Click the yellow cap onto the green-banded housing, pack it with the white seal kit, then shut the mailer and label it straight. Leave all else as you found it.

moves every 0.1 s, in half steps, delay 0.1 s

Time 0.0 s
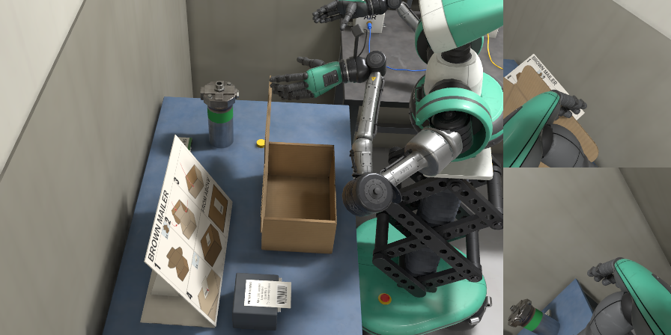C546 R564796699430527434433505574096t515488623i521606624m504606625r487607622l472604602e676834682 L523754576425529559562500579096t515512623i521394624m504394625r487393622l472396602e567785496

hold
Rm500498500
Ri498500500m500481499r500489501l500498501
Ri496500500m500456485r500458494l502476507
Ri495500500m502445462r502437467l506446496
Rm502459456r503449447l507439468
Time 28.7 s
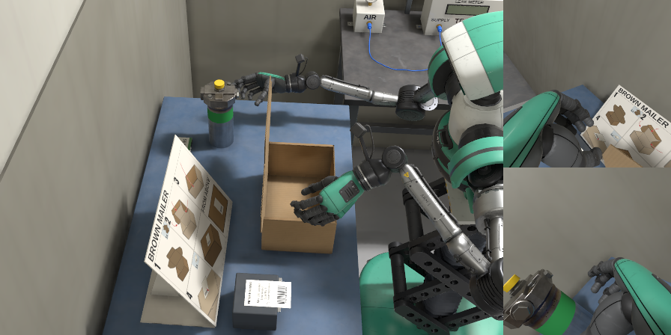C546 R496830645425518436435501576096t516487623i520605624m504595625r486589624l474578610e630837642 L527772482433563539550499587031t515476624i521430625m504430626r488429622l473427609e624774425

Ri501500500m500511500r501517498
Rl500509495
Rr500503499
R499500497
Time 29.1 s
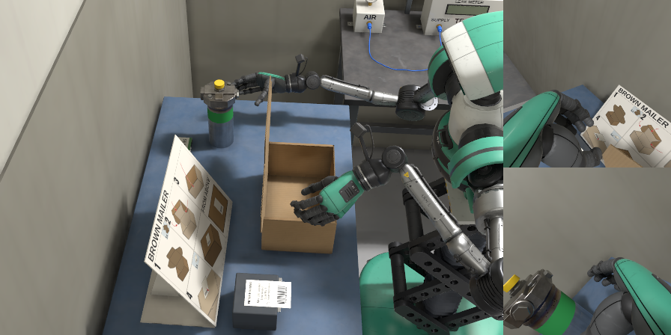C546 R496830645425518436435500576096t515487623i521605624m504606625r487606622l472601604e630837642 L527772482433563539550499587031t515476624i521430625m504430626r488429622l473427609e624774425

R484502486l499503498
R464506473
R451510462
R448510459
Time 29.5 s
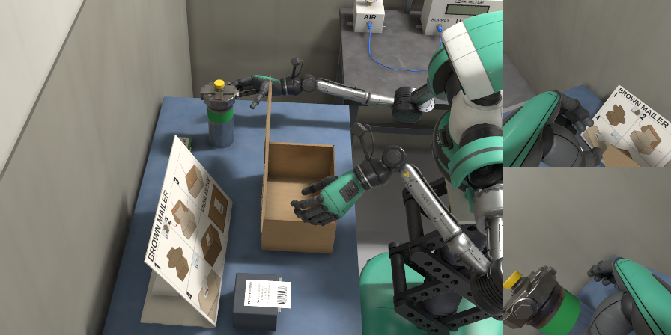C546 R491831641425518436435501576096t515487623i521605624m504606625r487607622l472601604e626837640 L527772482433563539550499587031t515476624i521430625m504430626r488429622l473427609e624774425

R448510459
R449510457
R456510462
R462508467502502501500
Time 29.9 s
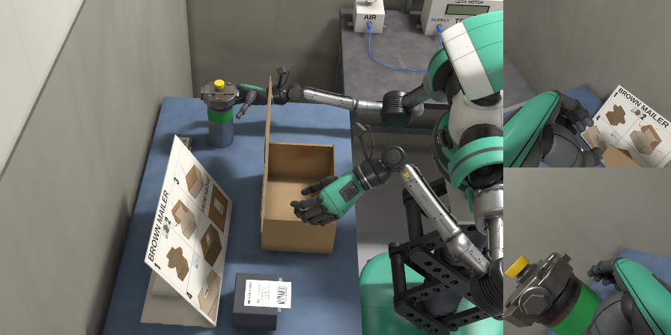C546 R480833632425518436435501576096t515487623i521605624m504606625r487607622l472601604e616836633 L527772482433563539550499587031t515476624i521430625m504430626r488429622l473427609e623774425

R470506475
R474506479
R482504485
hold
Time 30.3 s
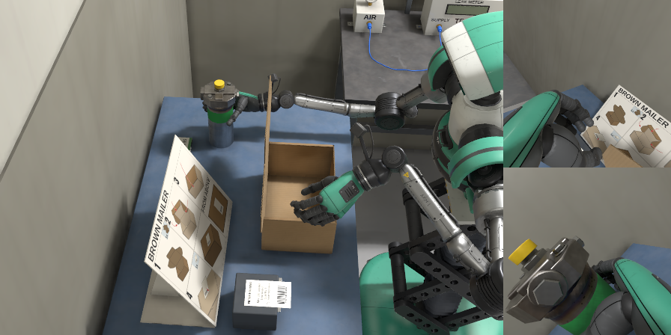C546 R473835627425518437435500576096t515487623i521605624m504606625r487607622l472601604e609833628 L527772482433563539550499587031t515476624i521430625m504430626r488429622l473427609e623774425

hold
Rt500505501i500497501m500499500r500499500l500498501
Rt500511502i500490502m500495500r500495500l500495503
Rl500495503
Rt499507501i500493501m500495500r500495500l500496502
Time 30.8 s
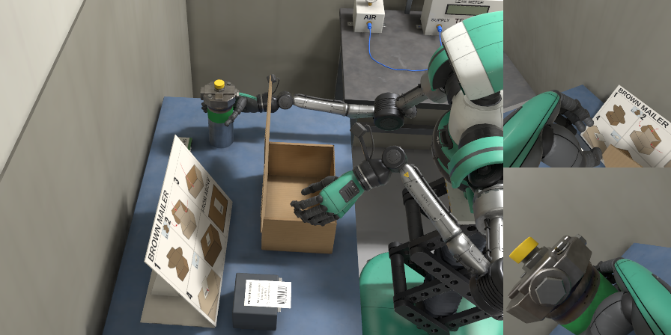C546 R473835627425518437436500577096t516492624i521602625m504605625r487605622l473598606e609833628 L527772482433563539550499587031t515476624i521430625m504430626r488429622l473427609e624774425

Rt499500500i500496500m500495500r500495500l500496502
Ri500496500m500495500r500495500l500495502
Rm500495500r500495500
Ri500496500m500495500r500495500l500501500
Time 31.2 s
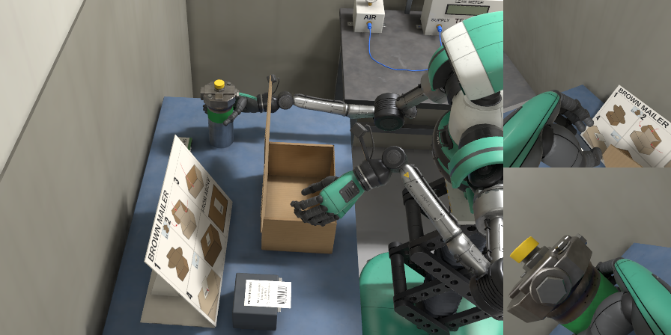C546 R473835626425518437436500577085t515495624i521593626m504598625r487598622l472593608e609833628 L527772482433563539550499587031t515476624i521430625m504430626r488429622l473427609e624774425

Rm500495500r500495500
Ri500496500m500495500r500495500
Ri500496500m500495500r500495500
Ri500496500m500495500r500495500
